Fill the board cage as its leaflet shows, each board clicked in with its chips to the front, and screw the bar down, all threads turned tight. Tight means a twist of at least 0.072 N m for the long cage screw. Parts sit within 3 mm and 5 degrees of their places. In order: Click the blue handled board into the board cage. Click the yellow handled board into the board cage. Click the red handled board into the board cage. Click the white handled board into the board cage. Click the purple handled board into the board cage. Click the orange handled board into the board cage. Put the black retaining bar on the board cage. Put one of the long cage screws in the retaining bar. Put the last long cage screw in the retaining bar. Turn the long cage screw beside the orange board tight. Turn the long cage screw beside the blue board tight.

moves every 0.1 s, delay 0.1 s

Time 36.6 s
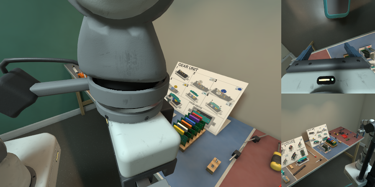C530 R496549278500600500464500593110e408463291

hold
B504500505
B513500519
B526501539
R502501503 B536501558
B542502571
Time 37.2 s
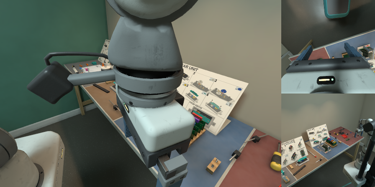C530 R502549285500600500460500592110e412463294

B542502578
B537503575
B527502563
B513503541
hold
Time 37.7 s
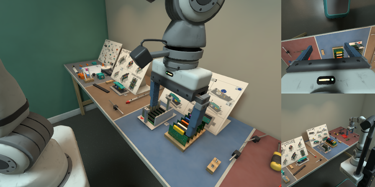C530 R518549312500600500444500583110e428463304

hold
R499499498
R501500499
hold
hold
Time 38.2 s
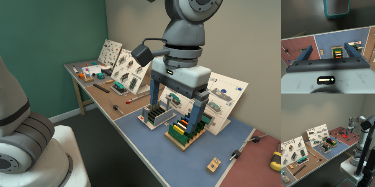C530 R518549312500600500443500582110e429463305

R503502504500503500460 B500500500
R508505510500507500460
R515510519500514500460
R521515528500520500460
R528521538500527500460
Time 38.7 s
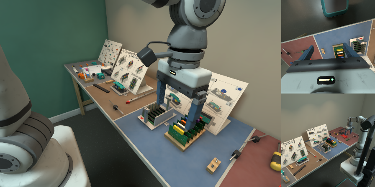C530 R522552317500600500455500589095e433464306

R535524545500533500460
R537526549500536500460
R538527550501536500460
R538527550501536499460
R538527550501536499465
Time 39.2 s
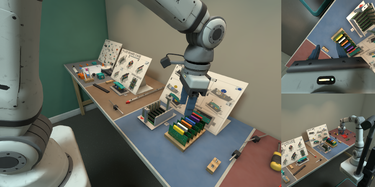C530 R540565340499600500512501599050e456468314

R538527550500537499500
R538528549500536500500
R535534545501533500500
R530542539501529499500
R520546527501520499500
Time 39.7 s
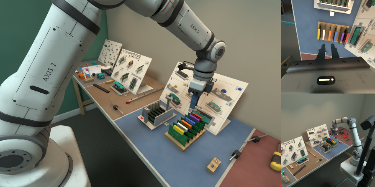C530 R559580364499600500567501574020e480482328

R512545515501511499500
R505535505501505499500
R502523501
R500510501
R500503500
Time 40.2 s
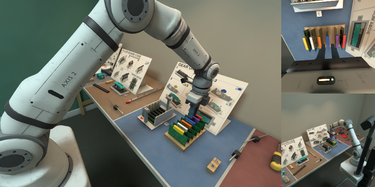C530 R564598370500600500578500563020e490492335

hold
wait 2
R499505500500501499500
R499511500501501499500
R499517500501502499500
R500519500501502499500
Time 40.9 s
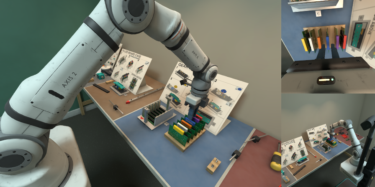C530 R563600370501600501578499563020e491493336

R499517500
R499513500
R500507500
hold
hold
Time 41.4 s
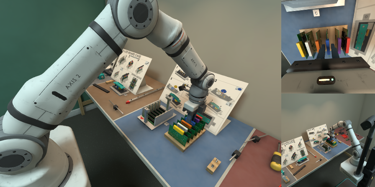C530 R563608370502600502579498561020e493496337

R500500500500500499481
hold
hold
hold
hold
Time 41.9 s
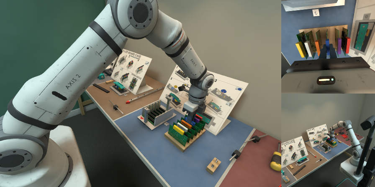C530 R563608370503600501579497561009e493495337

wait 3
R500492500
R500483500
R499469500
R499458500
R497444501
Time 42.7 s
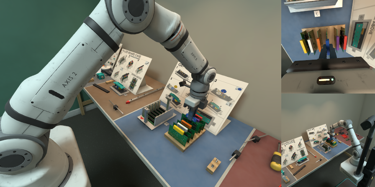C530 R563600370503600502579497561009e491493336

R490439503500500501500
R469454512500499501500
R448477521
R435493526499499501500
R433498527499499502500
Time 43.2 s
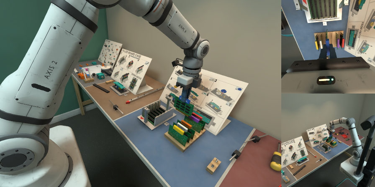C530 R549579376502600502579497562009e477481333

R432500527499499502500
R435503527
R447515521
R464528514500499501500
R482531508
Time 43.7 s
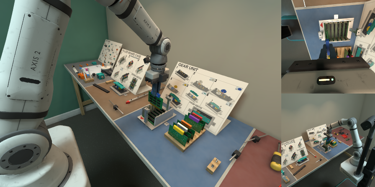C530 R518582389501600500578499563009e460474335

R494524503500500501500
R499512500
hold
hold
hold
R501504503500501500500
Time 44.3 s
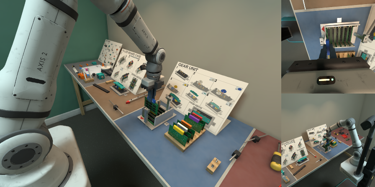C530 R516590391500600500578500563009e462476339

R502508505500502500500
R501510504
R501508501500501500500
R500509500
R500513500
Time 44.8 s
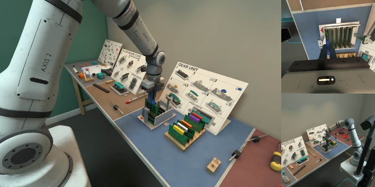C530 R516594392500600500579500562009e463478341

R500520500
R500523500
R500520500
R499516500
R500513500
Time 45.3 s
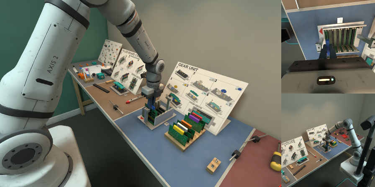C530 R516603392500600500579500561009e467481344

R500511500
R499510500
hold
R499507500
R499503500
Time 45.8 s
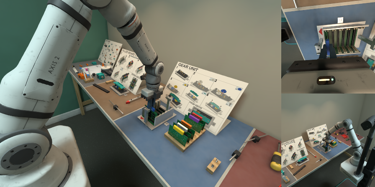C530 R516605392500600500579500561009e468482345

R499499500
R499496500
R499495500
hold
hold
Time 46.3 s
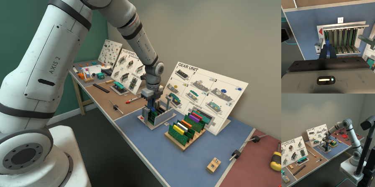C530 R516605392500600500579500561009e468482345

R499498500
R499500500500500500510
R500501500500500500506
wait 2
R500498500
R499492500
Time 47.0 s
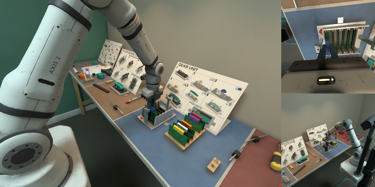C530 R516605392500600500579500561015e468482345

R501484498
R508472490
R517465480500500500504
R530474464
R541489451
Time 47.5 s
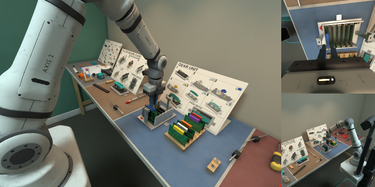C530 R519595388500600500579500561015e465478340

R547499444
R546502445
R540509452
R534517461
R520522477
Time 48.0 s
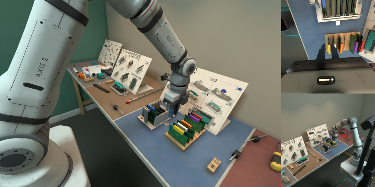C530 R540593362500600500579500561019e474478329

R508519490
R501511499
R500504500
R500501500
hold
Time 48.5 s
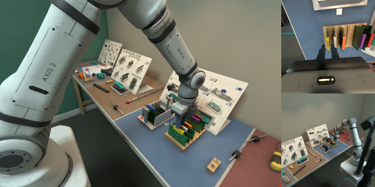C530 R545601356500600500579500561019e480482328

R499501500
R499507500499500502500
R500513500498500503500
R500517500
R500516500
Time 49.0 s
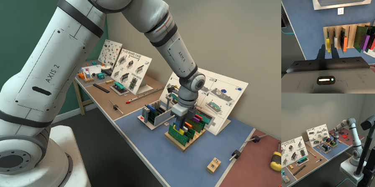C530 R545604356498600498579503561019e482483329

R499510500
hold
hold
R500500499500500500481
hold
R500500500
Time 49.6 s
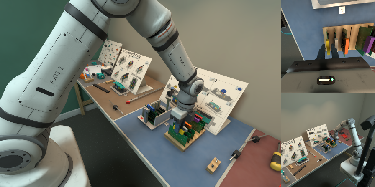C530 R545608356497600498579503561019e484485330

hold
hold
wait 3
R500492500
R500483500
R500470500
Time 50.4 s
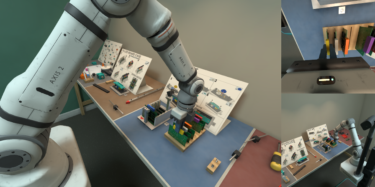C530 R545607356497600498579503561009e484485330

R500459500
R499445501500498500500
R497439503500492500500
R492453511500473500500
R487476519500454500500
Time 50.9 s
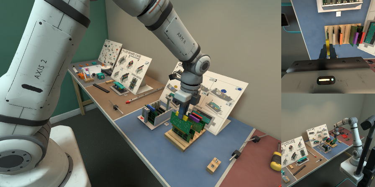C530 R545585356498600498576503565009e473477326

R485493525500443500500
R484498526500440500500
R483500526501440500500
R484500526501440501500
R484500526501440501500
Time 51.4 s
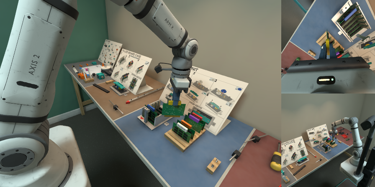C530 R538578368501600498493502600009e467475328

R484500526501440501500
R483500526501440500500
R483500526500440500500
R483499526500439500500
R483500526500440501500
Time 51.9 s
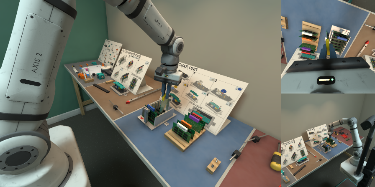C530 R530578382501600499410501543009e464475333

R483500525501440501500
R484504524500442501500
R488518519500456501500
R492533512500472501500
R497534505501487500500
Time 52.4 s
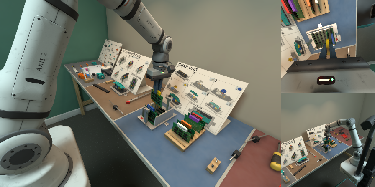C530 R522581394500600500414500448009e463477339

R499523501
R499510500
R499503500500500500500
R500500500
hold
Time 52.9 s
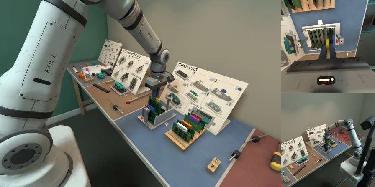C530 R521592396500600500421500439009e466479343

hold
R500502500
R499503500
R499505500
R500507500
R500510500
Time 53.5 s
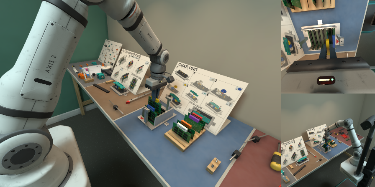C530 R521593396500600500421500439009e466480343

R500514500
R500518500
R500522500
R500521500
R500517500
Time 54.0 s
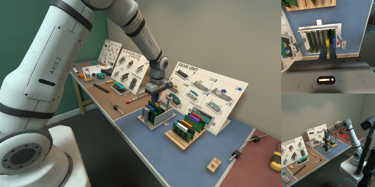C530 R521601396500600500421500439009e469483346

R500513500
R500511500
R500511500
R500510500
R500507500
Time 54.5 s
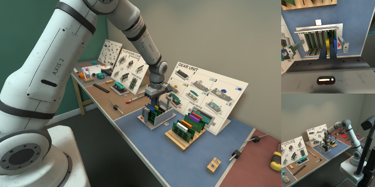C530 R521605396500600500421501439009e471484348

R500504500
R500500500
R500497500
R500496500
hold
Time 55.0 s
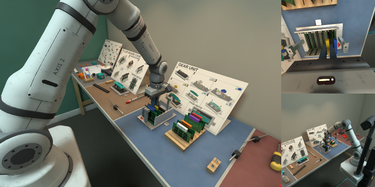C530 R521605396500600500421500439009e470484347

hold
R500498500
R500501500500500500510
R500501500500500500506
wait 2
R499499499
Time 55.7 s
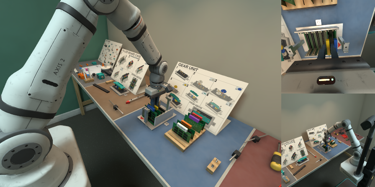C530 R521605396500600500421500439015e471484347

R500493499
R502485499
R510473497
R521466494500500500504
R541473489
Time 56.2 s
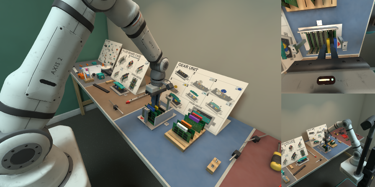C530 R523599395500600500421500439015e469482345

R557488485
R567499482
R569501482
R568500481
R566502482
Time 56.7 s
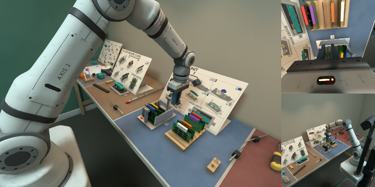C530 R550592387500600500421500439019e482489342

R558510484
R545518488
R526521493
R510518498
R501510500
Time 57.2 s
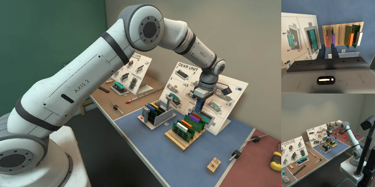C530 R576598380499600500421500439019e499504341

hold
hold
hold
hold
R499507500501500499500
R499514501502500497500
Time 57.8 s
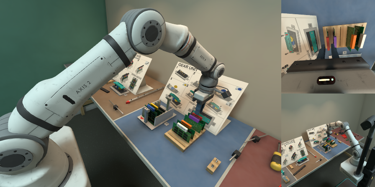C530 R576601380500600500421500439019e499505341

R500518501
R500516501501500499500
R500511500
hold
hold
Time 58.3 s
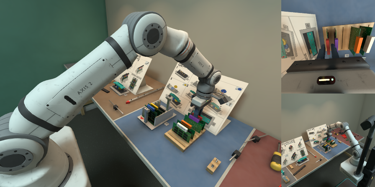C530 R576608380503600502421503439019e500506342

R500500500500500500481
R500500500
hold
hold
hold
hold
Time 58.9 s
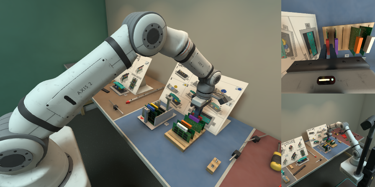C530 R576608380503600502421503439009e500506342

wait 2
R500492500
R500482500
R500467499
R499455500
R495442501
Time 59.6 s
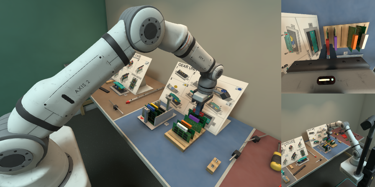C530 R576599380503600502421504439009e498504341

R486438505
R465455513
R443479521499500501500
R431496525
R429499525499500502500
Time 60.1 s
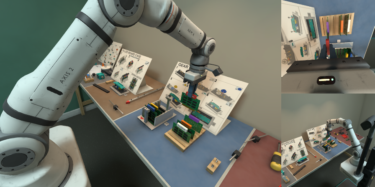C530 R559579386503600502421503439009e485490339

R429500525499500502500
R432503525499500502500
R447518520
R465532512
R484534505
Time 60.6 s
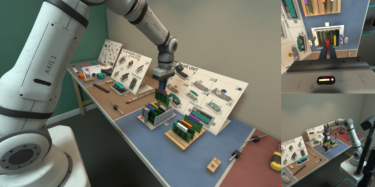C530 R528583398501600500421501439009e468480342

R495525502500500501500
R499512500
R500505500
hold
hold
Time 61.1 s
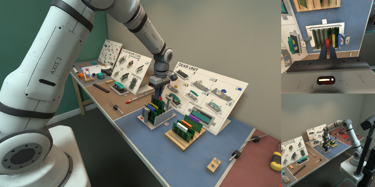C530 R526592399500600500421500439009e469482345

R500501500
R500502500
R500505500500499500500
R501506500
R500510500
R500513500
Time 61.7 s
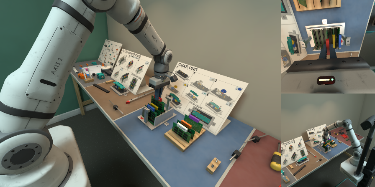C530 R526594400500600500421500438009e470483346

R500519500
R500523500
R500521500
R500517500
R500513499
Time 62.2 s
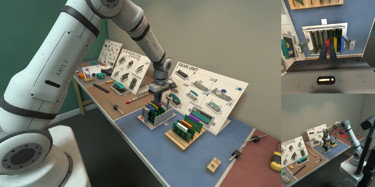C530 R526603400500600500421500438009e473486349

R500511500
hold
hold
R500507500
R500503500
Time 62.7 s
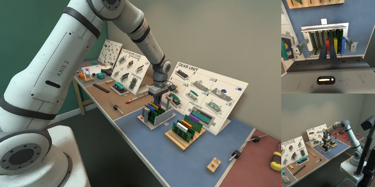C530 R526605400500600500421500438009e474487350

R500500500
R500496500
hold
hold
R500498500
R500501500500500500510
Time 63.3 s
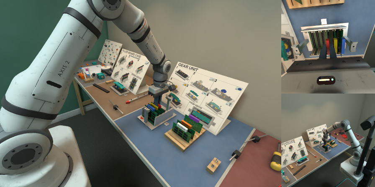C530 R526605400500600500421500438009e473487350

R500501500500500500506
hold
hold
R500499499
R500493499
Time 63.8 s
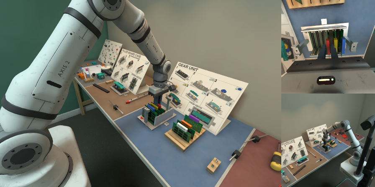C530 R526605400500600500421500438015e473487350

R501484498
R507471490
R514465478500500500504
R526474460
R535490446
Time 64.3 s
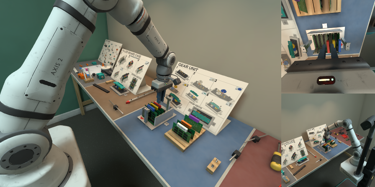C530 R530593394500600500421500438015e471483344

R541499439
R540502440
R535509447
R528517457
R517521474
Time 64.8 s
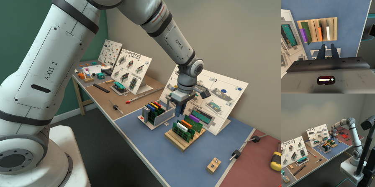C530 R548594365500600501421500438019e478482332

R507519490
R501512499
R500505501
hold
hold
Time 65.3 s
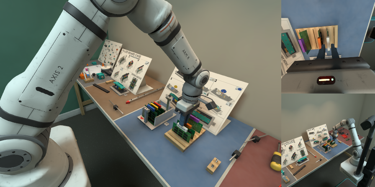C530 R551601360500600500421500438019e483485330

R500506499501501498500
R500513499502501497500
R500517499
R500516500
R500510500
